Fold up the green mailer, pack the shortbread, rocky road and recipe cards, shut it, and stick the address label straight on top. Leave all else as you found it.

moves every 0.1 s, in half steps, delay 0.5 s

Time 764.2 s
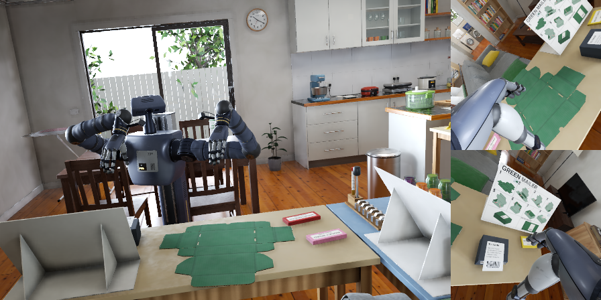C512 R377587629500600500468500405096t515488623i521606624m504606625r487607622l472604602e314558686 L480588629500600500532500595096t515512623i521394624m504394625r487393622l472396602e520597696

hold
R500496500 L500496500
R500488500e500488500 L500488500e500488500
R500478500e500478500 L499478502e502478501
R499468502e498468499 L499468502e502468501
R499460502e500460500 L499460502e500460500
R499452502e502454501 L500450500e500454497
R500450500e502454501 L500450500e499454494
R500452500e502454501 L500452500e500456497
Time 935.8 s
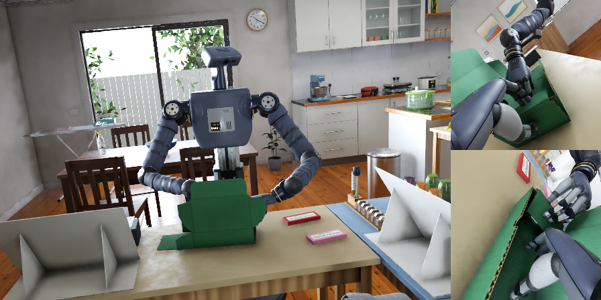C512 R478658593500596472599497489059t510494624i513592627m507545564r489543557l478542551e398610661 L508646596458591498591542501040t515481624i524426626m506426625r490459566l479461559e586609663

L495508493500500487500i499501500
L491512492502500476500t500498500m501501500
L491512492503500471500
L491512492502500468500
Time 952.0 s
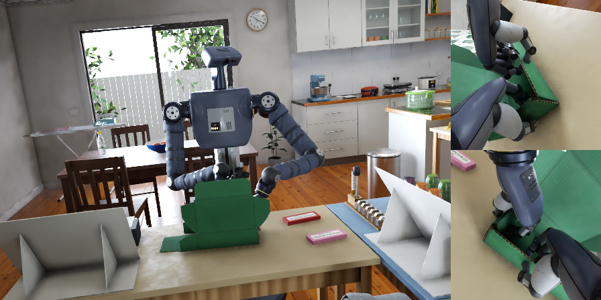C512 R491652609501600497512497401000t518537605i519552606m507545563r490542556l478542551e426625683 L510655595508596472600493505028t515475624i523432625m507432624r490456555l478458551e588605660

Rt501516490i503486491r500501500 L503510500t501485497i500506499m499505498r500499498
L501510498502498501500t502476493i499509498m499508497
L504508498t504469489i499512496m500510496r500500498l500500498
Li499510497r500500498l500500498
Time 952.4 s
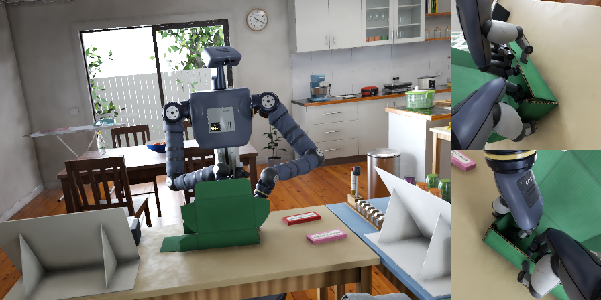C512 R491652609501600497512497401000t518537605i519552606m507545563r490542556l478542551e426625683 L510656595509595469600492505030t515476624i523431625m507432625r490459562l479461557e588606661

L507506498t504468488i499509497m500506498r500500498l500499498
L508506499i499507498r500500498l500499498
L508506499l500499498
L510506498r500501499
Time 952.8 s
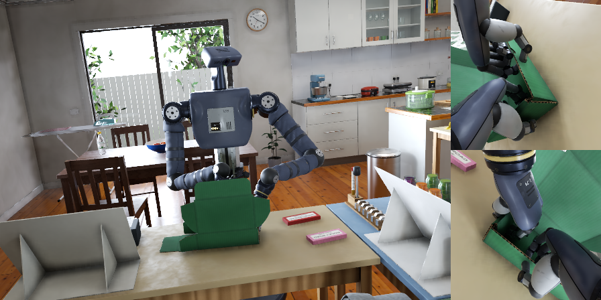C512 R491652609501600497512497401000t518537605i519552606m507545563r490543556l478542551e426625683 L511656595510595469599492505020t515473624i523438624m506439622r490456561l479460555e588606661

L511506499m500506498l500499499
Lt504472489l500499499
L510506498r500501499
hold
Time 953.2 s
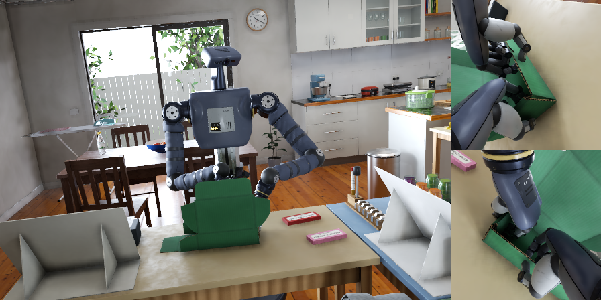C512 R491652609501600497512497401000t518537605i519552606m507545563r490543556l478542551e426625683 L511656595510594469599491505016t515470623i523439623m506440622r490454561l479459553e589606661

hold
hold
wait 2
Rt501509496i502492497
Rt500500499i500499500
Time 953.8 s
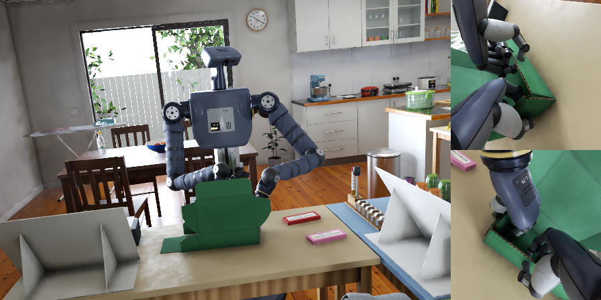C512 R491652609501600497512497401000t518537605i519552606m507545563r490543556l478542551e426625683 L512656595510594468599491505015t515469623i523439624m506440623r489452561l478458551e589605661

Rt500498500i500501500
Rt500497500i500503500
Rt500496502i500504500
Rt500493501i499511500m500498504r500499502l500499501
Rt498485502i497518501m500496507r500500504l501497503 Lt504473489
Rt497483505i496523505m499498508r500499504l500499504
Rt498484513i497525517m499499513l500499503 Lm499507497
Rt499477517i499525517m499501514r500497504l500501504
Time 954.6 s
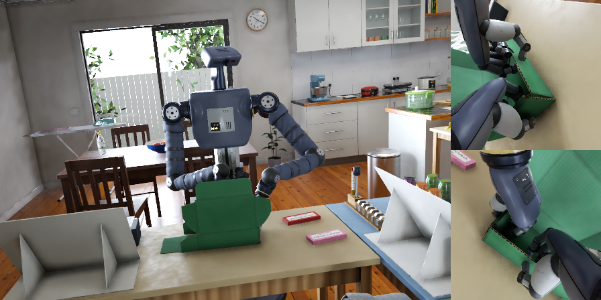C512 R490652609500600498512498401000t518536605i519553607m507546562r490543556l478542551e426625683 L512656595510594468599491505015t515469623i523439624m506440623r489452561l478458551e590605661

Rt501476512i500517510m500501514r500498504l501499504
Rt500483505m500502513r500499505l501499504 Lm500506497
Rt499493500i500505500m499503514r500500502
Rt499498500m499504514r500500502
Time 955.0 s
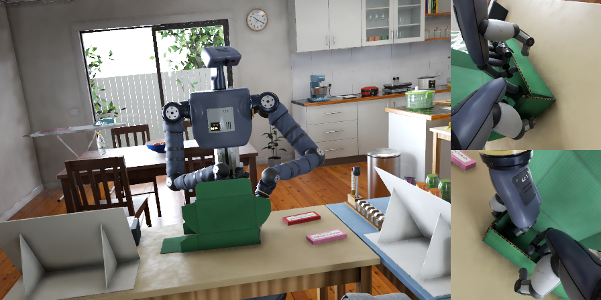C512 R490652609500600498512498401021t517521608i516572609m507543564r490543560l478540554e426625683 L512656595510594468599491505015t515469623i523439624m506440623r489452561l478458551e590605661

Ri500502500m499505514
Rm500504513
Rm499504514
hold
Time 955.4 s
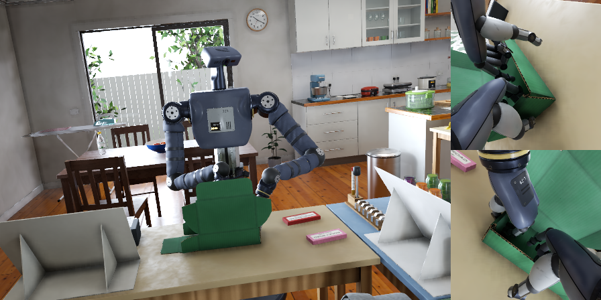C512 R491651609500600497512497401061t516493625i515598625m507542569r490540565l479539559e426625683 L512656595510594468599491505014t515469623i523439624m505440623r489452561l478458551e590605661

R496514502m499504513
R493494502
R490476500501492498500
R487464494494482498500m500501507e463492483 Lt504473489
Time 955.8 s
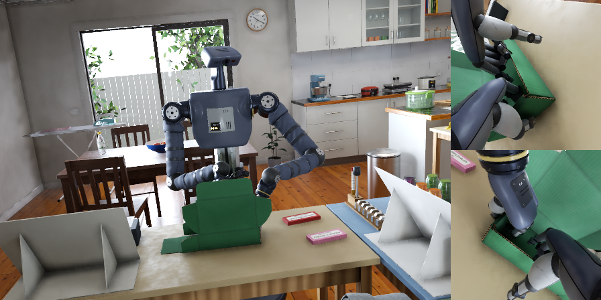C512 R491650609500600496512496401065t515492624i515601625m506543572r490540566l479539559e426625683 L512656595510594468599491505014t515469623i523439624m506440623r489452561l478458551e590605661

R486458492490474497500m501500500e444486473
R486462489488470496500m501498491e443484478 Lt503476490i499508497r500502499
R487470487487470494500m500499490e446486485
R489472488487470494500m500499492
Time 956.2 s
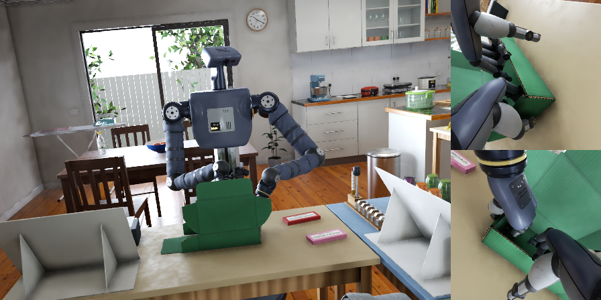C512 R490648609500600497513497401066t515492624i515601625m505545583r490540566l479539559e425625682 L513656595510594468599491505013t516468623i523439624m506441622r489453561l478458551e590605662

R488480486493468497500m500499496
R487492482498466499500
R486502479502466501500
R488504480503466503500
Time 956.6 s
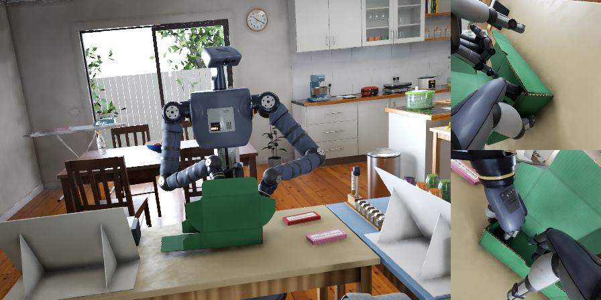C512 R488641608503600491529490405066t515492624i515601625m506545583r490540566l479539559e416623678 L513656595509595469600492506012t516467623i523439624m506441622r489453561l478458551e590605662

R489502478505466504500
R489502478505466504500
R488504480503466503500
R488504480503466503500
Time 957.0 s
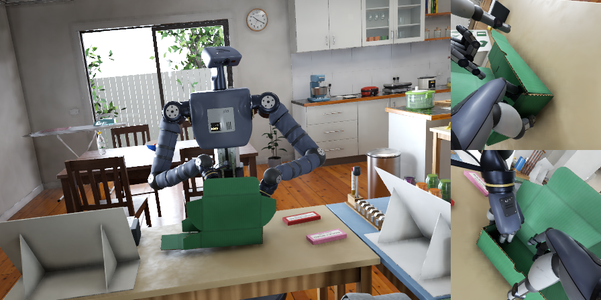C512 R485636604508599486554484417065t515492624i515601625m506544574r490540566l479539559e402617671 L513656595509595469600492506012t516467623i522439623m506441622r489454561l478458551e590605662

R489502478503464503500
R488502477503464503500
R489506478503466503500
R491512480503466505500 Lt501475490i499512497m500508497r500501499
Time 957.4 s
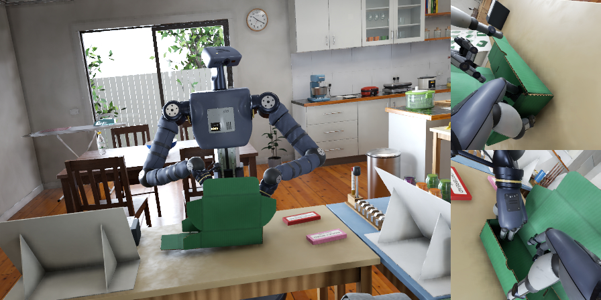C512 R482637599508599491574488434065t515492624i515601625m506544574r490540566l479539559e396610663 L513656595509595469600492506012t516467623i522439623m506441622r489454561l478458551e590605662

R494526482503466505500t498501500
R498546483503466505500
R500560484502470507500
R501562486501472506500t498501500 Lt498476490i499513495
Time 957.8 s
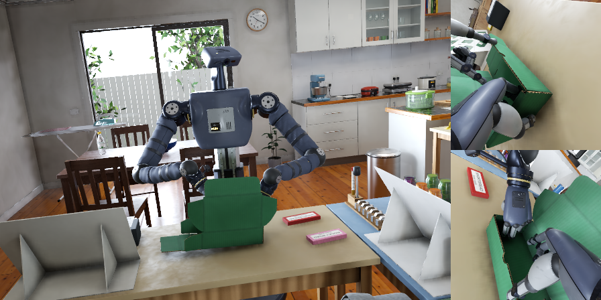C512 R480637595508600495588491453065t516492624i515601625m506544574r490540566l479539559e393604656 L513656595509595469600492506011t517466622i522438624m505441622r489454560l478458551e590605662

R502558491501478506500
R501548493499484504500
R501538496
R500532497500496500500 Lt496476490m500503499
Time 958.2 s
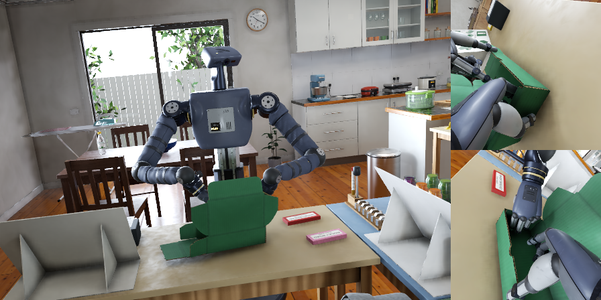C512 R478644592505600499597495477065t516492624i515601625m506544574r490540566l479539559e396601650 L513656595509595469600492506009t518465622i522438625m506443622r489454560l478458551e590605662

R501528498
R500530500
R499534502
hold
